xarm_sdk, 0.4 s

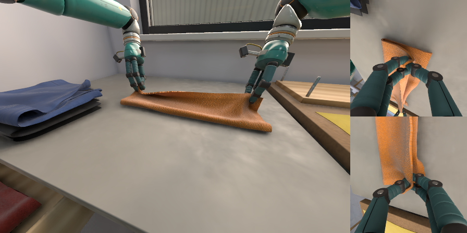R 554 -118 846, -35 20 -91, 93 -4 -36, 0, tips 0 -5 145, 12 4 146, -12 4 148. L 583 262 843, -34 -23 -91, 94 0 -35, 0, tips 0 2 144, 12 -8 148, -12 3 144. Base. Head 14 32. Camera 189 22 979, 83 21 -52, 25 -97 0
right.set_servo_cartesian([553.9, -117.9, 845.6, -158.3, -10.1, 83.7])
right.set_gripper_position(0)
right.move_thumb(0.0, -4.6, 144.5)
right.move_index(11.5, 3.7, 146.4)
right.move_middle(-11.5, 4.2, 147.6)
left.set_servo_cartesian([582.6, 261.6, 843.2, -158.7, 12.5, 95.0])
left.set_gripper_position(0)
left.move_thumb(0.0, 1.7, 144.0)
left.move_index(11.5, -8.2, 147.6)
left.move_middle(-11.5, 2.8, 143.9)
base.move(0.0, 0.0, 0.0)
head.move(14.3, 31.5)

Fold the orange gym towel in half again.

right.set_servo_cartesian([562.6, -118.3, 835.6, -158.5, -9.6, 83.7])
right.move_thumb(0.0, 24.7, 124.6)
right.move_index(11.5, -19.7, 132.1)
right.move_middle(-11.5, -23.6, 131.4)
left.set_servo_cartesian([591.5, 261.1, 833.0, -158.7, 11.7, 95.7])
left.move_thumb(0.0, -26.1, 124.1)
left.move_index(11.5, 19.8, 131.9)
left.move_middle(-11.5, 20.8, 132.7)
base.move(-0.1, 0.0, 0.0)
head.move(14.4, 31.5)
